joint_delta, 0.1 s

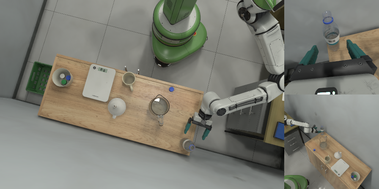R joints -6 73 97 108 -19 -60 110, 730 -462 158, 55 -64 -54, -76 -66 0, 94. Torso joints 458. Camera 486 -654 1302, -8 4 -100, 50 86 0

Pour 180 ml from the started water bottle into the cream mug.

R506497501485502508501500
